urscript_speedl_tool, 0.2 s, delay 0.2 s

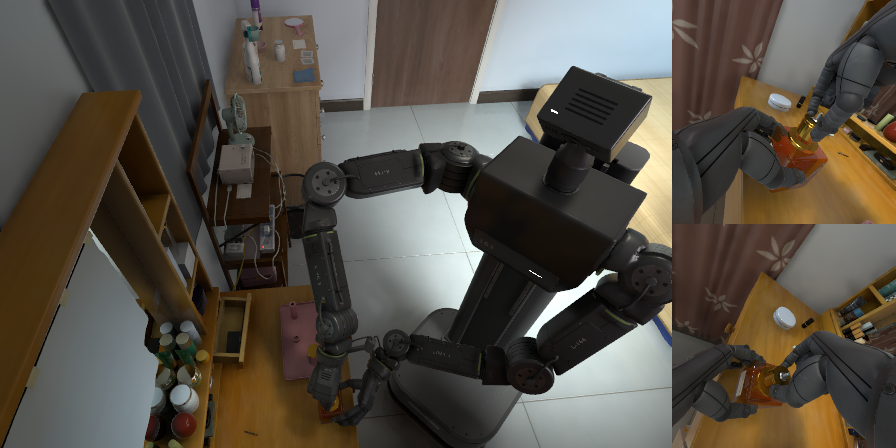R -17 959 312, 0 100 3, -28 2 -96, 12, tips 11 23 104, 12 57 105, 6 38 53, -8 37 47, -18 35 43. L -5 1010 315, -91 41 -12, -13 1 99, 52, tips 13 -10 105, 18 -75 107, 4 -74 106, -10 -75 102, -23 -72 92. Base. Camera 1805, 0 75 66, 100 0 0

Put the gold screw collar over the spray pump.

speedl(in_tool([0.003, 0.003, -0.001, 0.01, -0.02, 1.69]), a=5) # right
rq_move(254) # right
set_thumb([-0.002, -0.015, 0.011]) # right
set_index([-0.005, 0.019, 0.011]) # right
set_middle([0.000, 0.000, 0.000]) # right
set_ring([0.000, 0.000, 0.000]) # right
set_little([0.000, 0.000, 0.000]) # right
speedl(in_tool([0.000, 0.000, 0.000, 0.00, 0.00, 0.00]), a=5) # left
rq_move(138) # left
set_thumb([0.000, 0.000, 0.000]) # left
set_index([0.000, 0.000, 0.000]) # left
set_middle([0.000, 0.000, 0.000]) # left
set_ring([0.000, 0.000, 0.000]) # left
set_little([0.000, 0.000, 0.000]) # left
set_base([0.000, 0.000, 0.00])
